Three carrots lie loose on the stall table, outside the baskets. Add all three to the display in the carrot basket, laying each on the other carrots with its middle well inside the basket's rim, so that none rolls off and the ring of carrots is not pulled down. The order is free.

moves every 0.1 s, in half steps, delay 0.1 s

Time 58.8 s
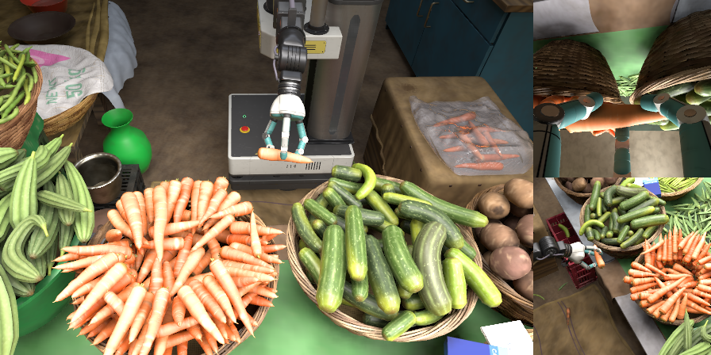C547 R516674434493565425583462460044t500466648i527518647m480512650e518635505

R499454498e509454506
R497456499e508454505
R497460499e508454502
R499468498e509454499
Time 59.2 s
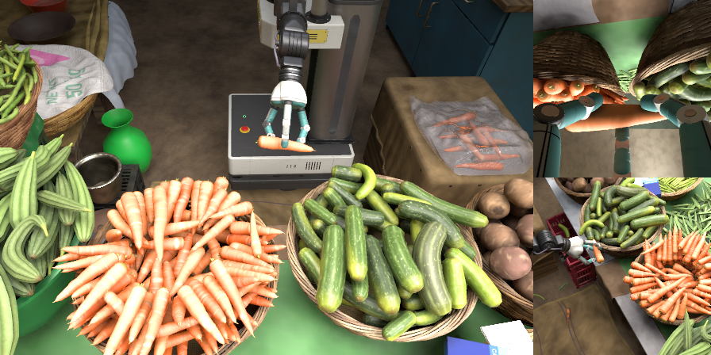C547 R516665434493566425583462459044t500466648i527518647m480512650e518625505

R498480497e509468499
R498492497e508484502
hold
hold
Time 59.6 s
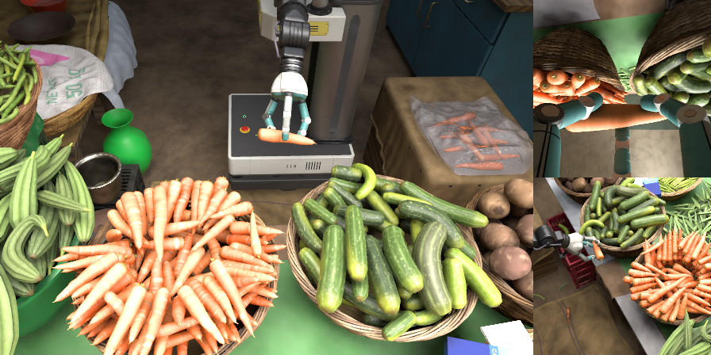C547 R516661434493567426583463459044t500466648i527518647m480512650e518620505

hold
R477508479500514500500
R457506459499528498500
R443508442501538497500
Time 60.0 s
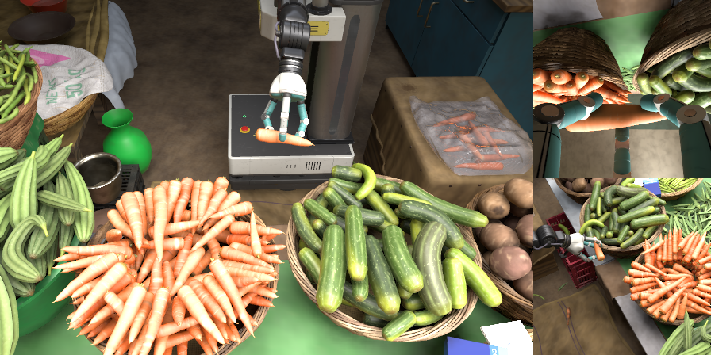C547 R512661430487566426579462452044t500466648i527518647m480512650e518621501

R439512439502540496500
R437514436502540496500
R438516438504540495500
R440518441504542495500
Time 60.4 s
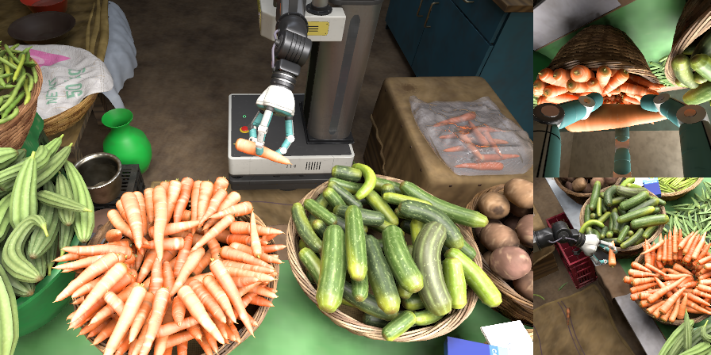C547 R499662418470568434562461431044t500466648i527518647m480512650e517621484

R441518443506542494500
R441518443505540492500
R442520444505540492500
R445520448506540494500
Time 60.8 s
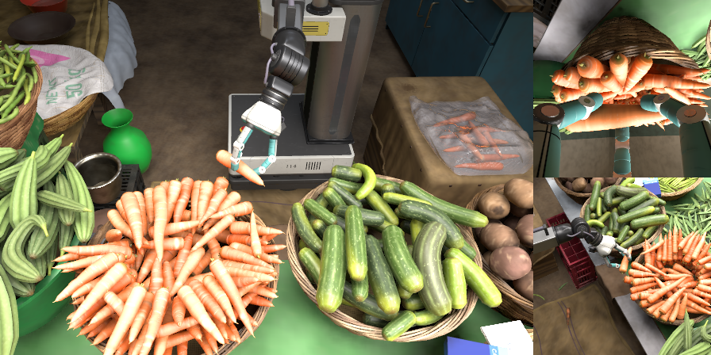C547 R487664407456572447537461416044t500466648i527518647m480512650e513621465

R446518449506540494500
R448518453503540493500
R447520455503542493500
R449520459503542491500
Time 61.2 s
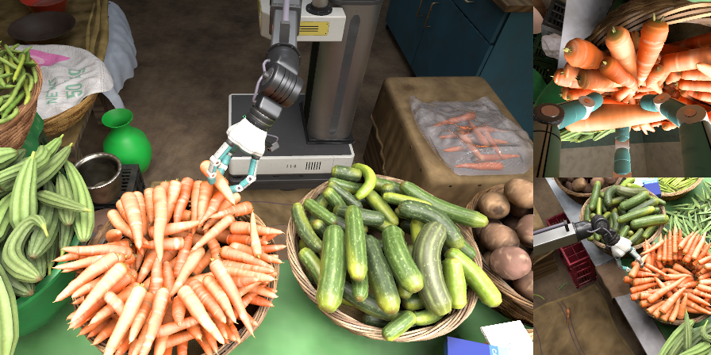C547 R476666398446576463510462408044t500466648i527518647m480512650e509621446

R449522462503540491500
R452524467502538489500
R454526470503538486500
R456530476504536483500
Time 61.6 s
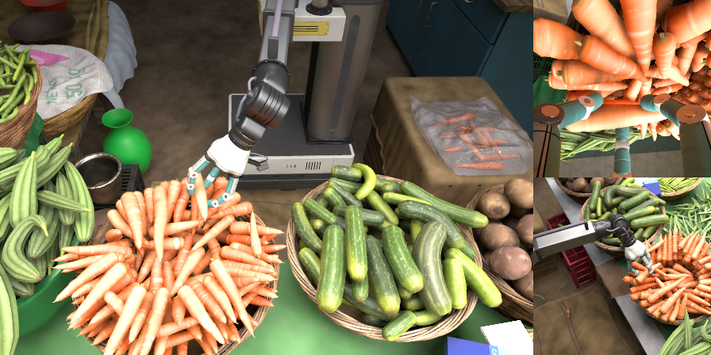C547 R467669392445581480481465408044t500466648i527518647m480512650e501621429

R459532481504534481500
R464536488504530476500
R470538494501526473500
R477536498500518471500
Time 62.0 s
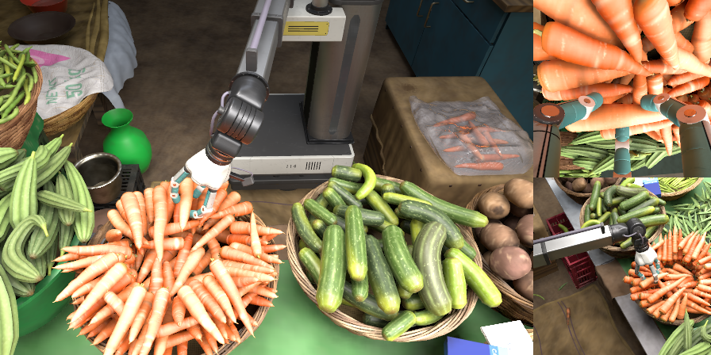C547 R459674390456589493456472415044t500466648i527518647m480512650e488621419

R484532501500510474500
R490528499501504476500
R493524500501502480500
R496520498500500488500
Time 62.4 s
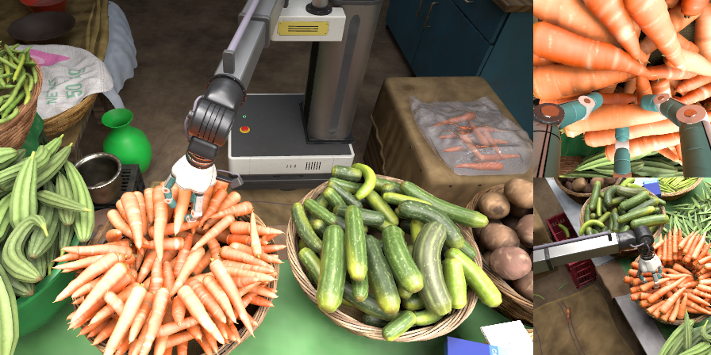C547 R457678390471596495448480417044t500466648i527518647m480512650e478621418

R499514498
hold
hold
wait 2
R496516498500500493500
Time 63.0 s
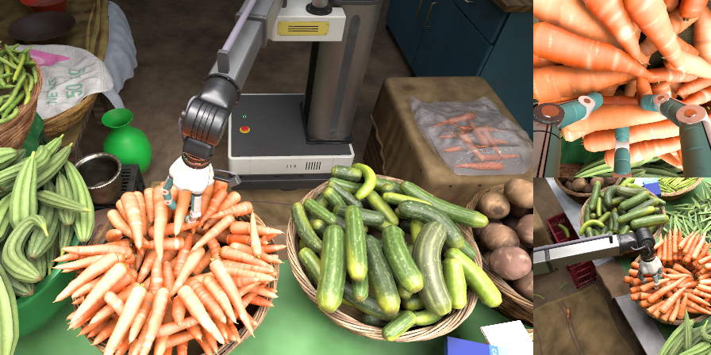C547 R458678390473596495448481417044t500466648i527518647m480512650e477621418

R496518498500500486500
hold
hold
R499514498
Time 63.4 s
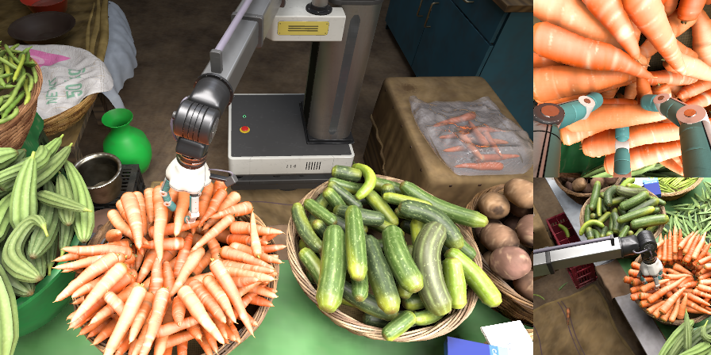C547 R457679390479598495447484417044t500466648i527518647m480512650e474620418

hold
hold
hold
hold
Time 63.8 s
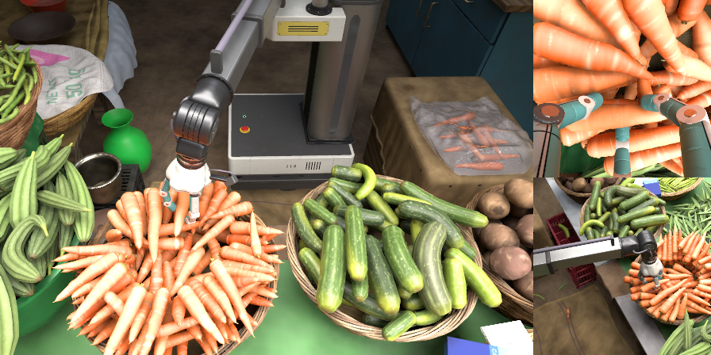C547 R457679390479598495447484417044t500466648i527518647m480512650e474621418

hold
Rt500501500i501499500m502498499
Rt500501500i500499500m501500500
Rt500499500i500501500m499500500
Ri500501500m499500500
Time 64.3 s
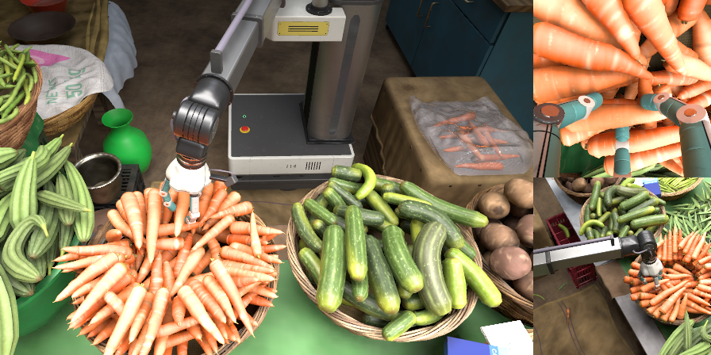C547 R457679390479598495447484417044t500466648i527517647m480512650e474621418

Rt500498500i501502500m499500500
Rm499501500
Rt500495500i504503500m496502499
Rt500497499i505502499m496502497
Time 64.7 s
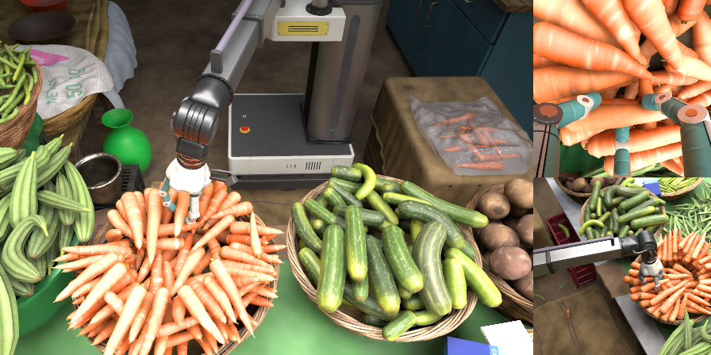C547 R457679390479598495447484417049t500463648i529519647m477513650e474621418

Rt500499499i503500499m496502497
Rt500503499m495503498
R500510500502500506500i499498500m495503499
R501502502501500521500t500504499i498498500
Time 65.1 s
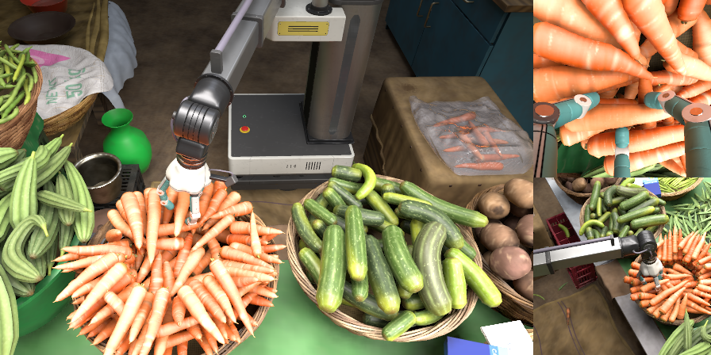C547 R457679390478597495447483417055t500463647i532519647m472516647e474621418

R505492508503502531500t500503500
R506486520505502537500i498499500
R505482537505502537500i499499500
R505478556505502537500
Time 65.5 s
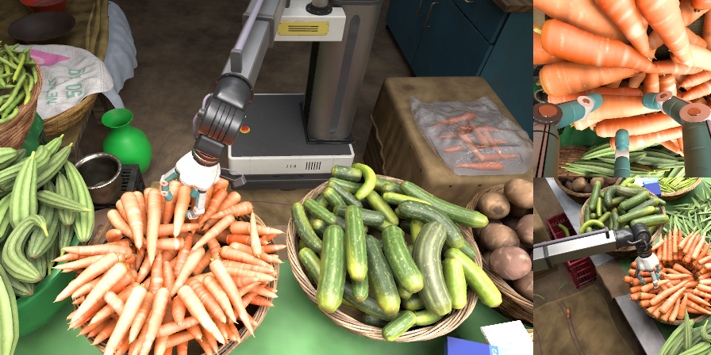C547 R458674394455589498451473417052t500466647i529517647m470517647e487621421

R510474574507502536500m501500500
R514472591507502533500
R520474597507502529500
R525476598505502526500
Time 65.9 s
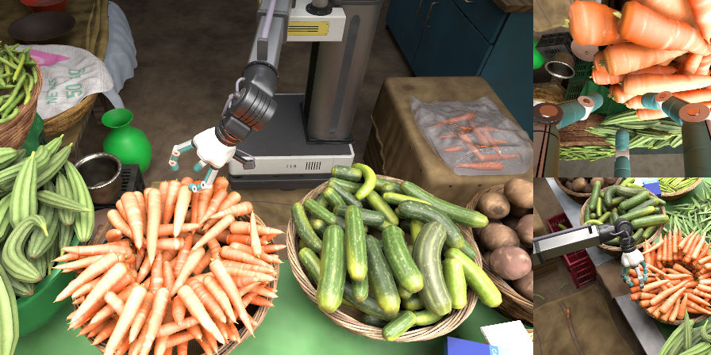C547 R460667412436577502457466416052t500466647i529517647m471517647e500621436

R530476595505502526500
R535474591504502524500
R537474583504500524500
R535476573504500521500
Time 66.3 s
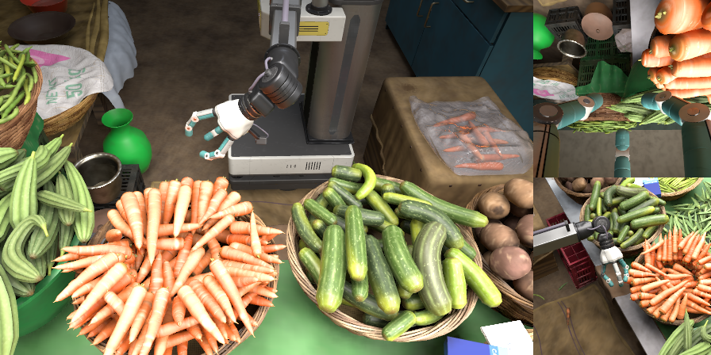C547 R467659431424565504463461416052t500466647i529517647m471517647e513621454

R527484552503500515500
R512496526501502509500
hold
hold
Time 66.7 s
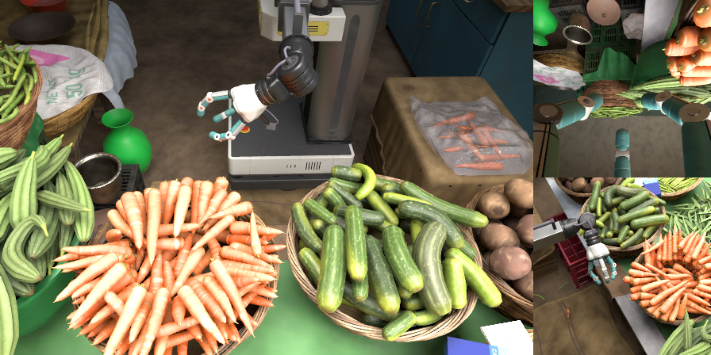C547 R471656438419559504466459415052t500466647i529517647m471517647e518621461

hold
hold
hold
hold
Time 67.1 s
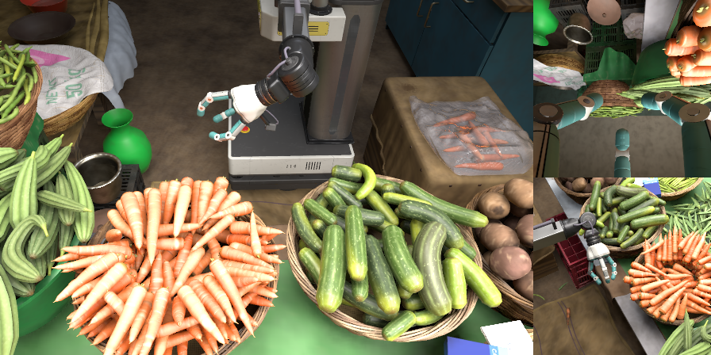C547 R471656438419559505466459415052t500466647i529517647m471517647e518621460

hold
hold
hold
hold
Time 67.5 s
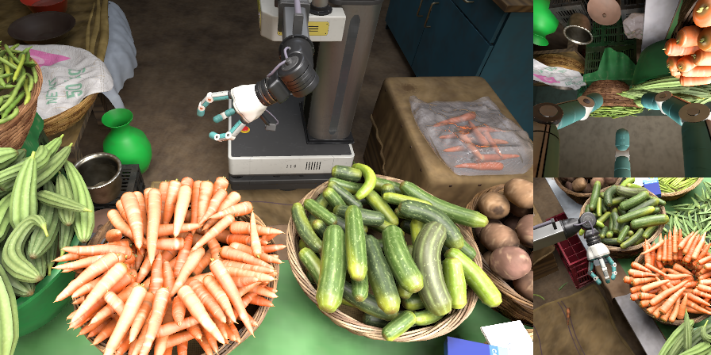C547 R471656438419559505466459415052t500466647i529517647m471517647e518621460

R499508498
done
